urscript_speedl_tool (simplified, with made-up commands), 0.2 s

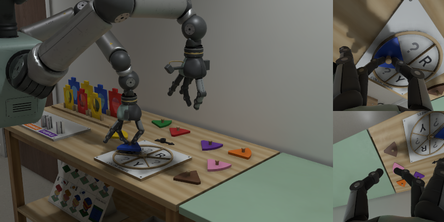R 83 389 1367, 0 100 0, -50 0 86, 24, tips 0 -21 145, 23 102 130, 0 20 147, -23 102 130. L -140 605 1603, -1 100 -1, 99 1 -14, 11, tips 0 15 145, 23 -90 140, 0 -13 146, -23 -89 140. Base. Camera 664, 0 29 96, 100 0 0

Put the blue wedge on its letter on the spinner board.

right: speedl(in_tool([0.000, 0.000, 0.000, 0.00, 0.00, 0.00]), a=5)
right: rq_move(207)
right: set_thumb([0.000, 0.000, 0.000])
right: set_index([0.000, 0.000, 0.000])
right: set_middle([0.000, 0.000, 0.000])
right: set_ring([0.000, 0.000, 0.000])
left: speedl(in_tool([-0.013, 0.001, 0.009, 0.01, 0.03, 0.00]), a=5)
left: rq_move(255)
left: set_thumb([0.000, 0.000, 0.000])
left: set_index([0.000, 0.000, 0.000])
left: set_middle([0.000, 0.000, 0.000])
left: set_ring([0.000, 0.000, 0.000])
set_base([0.000, 0.000, 0.00])
